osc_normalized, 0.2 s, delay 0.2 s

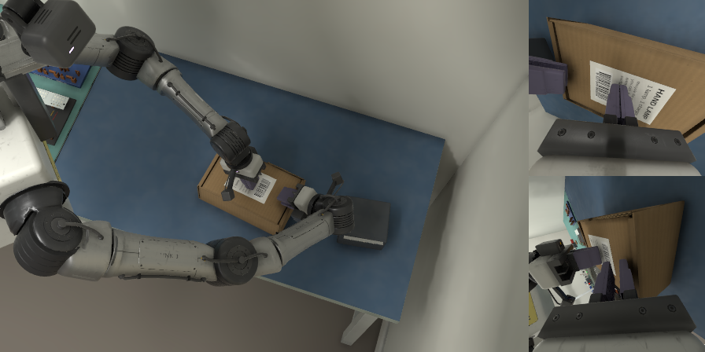R 566 -205 110, -40 71 -57, 36 -46 -82, 12. L 505 -127 104, 20 -31 -93, -58 73 -37, 0. Base. Camera 188 -722 1780, 19 33 -92, 90 -43 4

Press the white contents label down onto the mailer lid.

[0.000, 0.000, 0.000, 0.000, 0.000, 0.000, 0.74, 0.016, -0.021, 0.044, 0.000, 0.000, 0.000, 0.89, 0.000, 0.000, 0.000]
